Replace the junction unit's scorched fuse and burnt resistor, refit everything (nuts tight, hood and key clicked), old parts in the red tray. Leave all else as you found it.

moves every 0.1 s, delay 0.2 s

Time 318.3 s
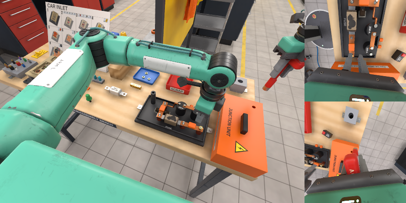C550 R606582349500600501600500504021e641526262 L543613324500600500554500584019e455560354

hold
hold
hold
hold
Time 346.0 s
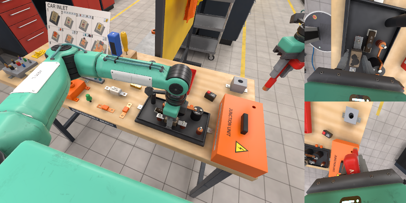C550 R606582349500600500600500504021e641526262 L518626332501600500539500592043e427571353

L499499499500500500461
hold
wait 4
L499492499
L499485499
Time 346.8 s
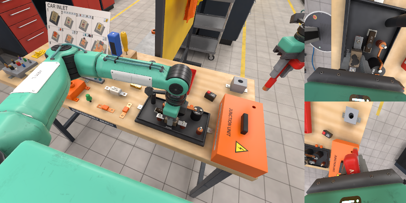C550 R606582349500600500600500504021e641526262 L518626332500600500539500592029e427571353

L499479500
L500473500
L500461501501501500500
L502453506500505500500
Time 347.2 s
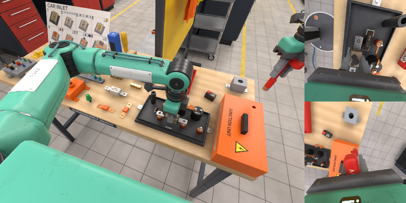C550 R606582349500600500600500504021e641526262 L518620332500600500539500592029e427569353

L508463524500518500500e507479502
L515481543500531500500e509485502
L518498554500537500500
L519507558500539500500
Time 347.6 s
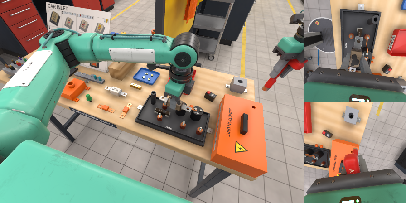C550 R606582349500600501600500504021e641526263 L521605339500600500555500584029e429561355

L520511558501541499500
L520512558501541499500
L520512557501541499500e527502500
L519511557501540499500e533498500
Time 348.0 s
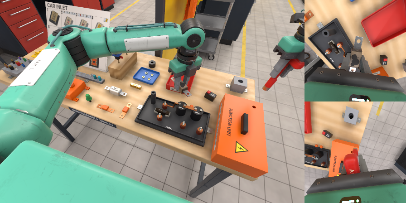C550 R606582349500600500600500504021e641526262 L529608363500600499592500540029e435559355

L518510555501538499500
L517510550502535499500
L513507538502527499500
L507505524501518500500
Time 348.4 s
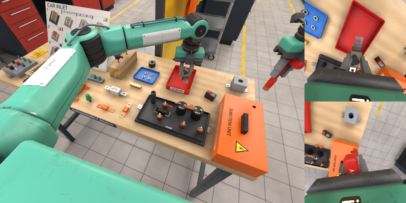C550 R606582349500600500600500504021e641526262 L539613389500600499598500479029e452559354

L502502511501509500500
L500501503
hold
hold
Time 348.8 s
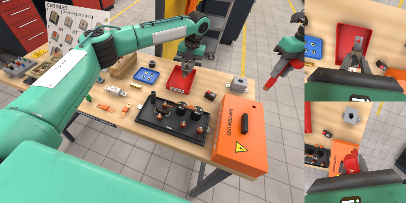C550 R606582349500600500600500504021e641526262 L541614396500600500593500463029e457560353

L499507499
L499516499
L499518499
L499513500
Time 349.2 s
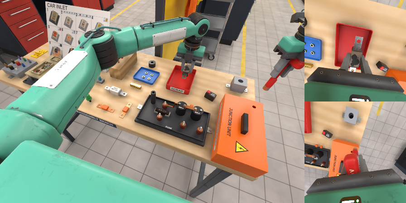C550 R606582349500600500600500504021e641526262 L541617396500600500593500463029e457560354

L499511499
L498510499
L498509499
L498508499500500499500e502504499
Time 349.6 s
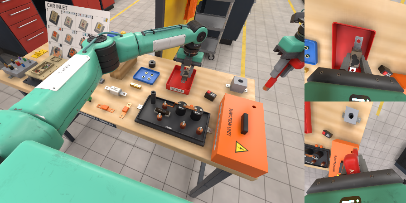C550 R606582349500600500600500504021e641526262 L541623396500600500593500463029e458564353

L499509499e504503499
L499509499
L499509499
L499508499
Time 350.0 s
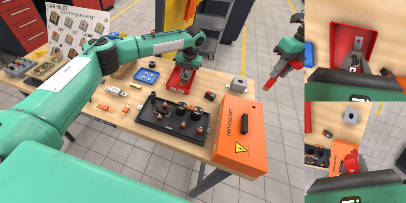C550 R606582349500600500600500504021e641526262 L541629396501600500593499463029e458567353

L499504499
hold
hold
L499499499500500500511
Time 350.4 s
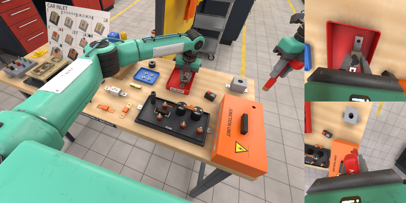C550 R606582349500600500600500504021e641526262 L541631396501600500593499463029e458568353

hold
hold
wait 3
L498489499
L498478498
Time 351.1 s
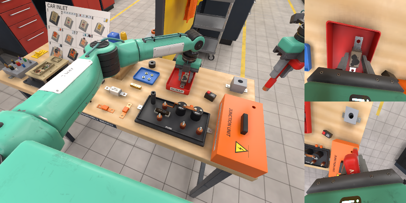C550 R606582349500600500600500504021e641526262 L541631396501600500593499463040e458568353

L497462497
L494453493500500500530
L486456479e479480504
L478466464e469485505
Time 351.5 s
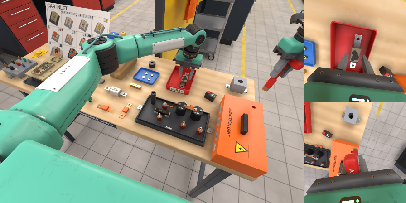C550 R606582349500600500600500504021e641526262 L541623396501600500593499463040e457564353

L472477455e460492503
L469486451e459498501
L468494449e461501499
Re499501502 L468500448499501501500e464503497
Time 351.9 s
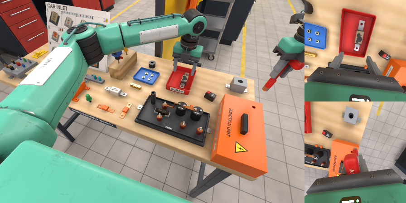C550 R606582349500600500600500504021e641526262 L533608383501600501593499463070e444558355

L469506448e468505497
L469512449
L471512451
L473514456
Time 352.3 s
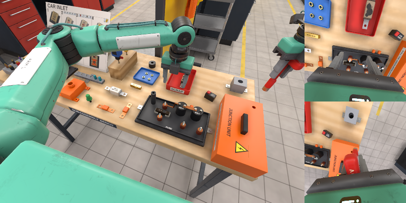C550 R606582349500600500600500504021e642526262 L521607362501600501592500462070e428558355

L482517470
L491518485
L497512495
L499504498500501500500
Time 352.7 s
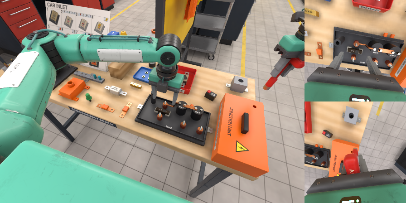C550 R606581349500600500600500504021e642526263 L510613345501600500592500462070e417562352

hold
hold
L499510499
L500522500
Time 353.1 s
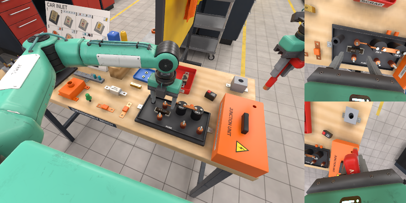C550 R606581349500600500600500504021e641526262 L510615344500600500592500461070e417563352

L500527499
L499524499
L499514499
hold
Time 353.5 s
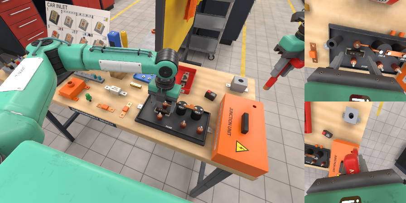C550 R606581349500600500600500504021e641526262 L510623344500600500592500461070e417567352

hold
hold
L499499499500500500460
L499499499500500500460
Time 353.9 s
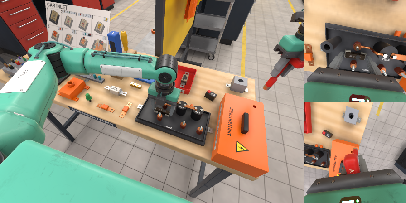C550 R606581349500600500600500504021e641526262 L510626344500600500592500461070e417569352

L499499499500500500460
L499499499500500500490
L499499499500500500490
L500499499500500500490
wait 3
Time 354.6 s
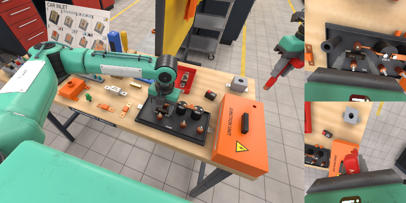C550 R606581349500600500600500504021e641526262 L510626344500600500592500461059e417569352

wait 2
L499492500e500492501
L499482500e500490501
L499467499e500483502
L499457500500498500500
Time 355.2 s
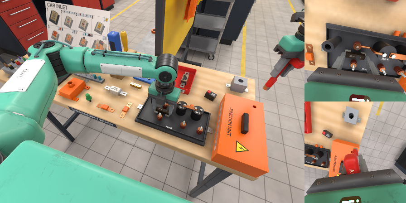C550 R606581349500600500600500504021e641526262 L510625344500600500592500461059e417568352

L502451507500492500500
L505455517500485500500
L511479533500471500500
L516505547500459500500
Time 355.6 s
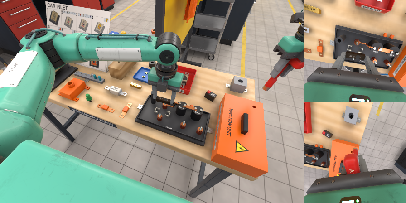C550 R606581349500600500600500504021e642526262 L511607347501600500595499468059e417560353

L519516554500453500500e523507504
L520513557501452500500e527505504
L521510556501452500500e532503504
L521509555501453500500e535504503
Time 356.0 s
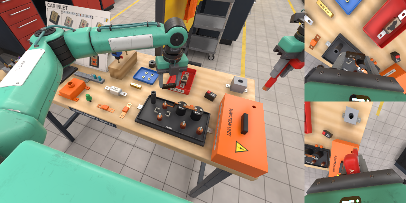C550 R606582349500600500600500504021e641526262 L518608366500600499596500526059e424559354

L520508553502455500500e537502502
L517508548502460500500
L513506535501470500500
L508504523501480500500
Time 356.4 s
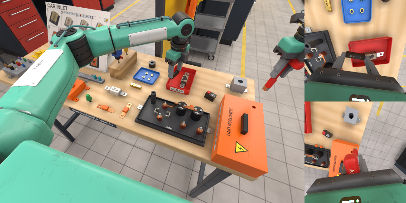C550 R606582349500600500600500504021e641526262 L526612389500600499559501580059e437560355

L503502511501490500500
hold
hold
hold
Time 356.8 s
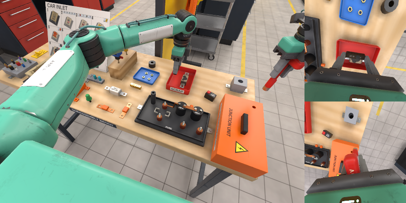C550 R606582349500600500600500504021e641526262 L529614398500600500537500593059e446561355

L499508499
L499517499
L499519499
L499514499501500499500
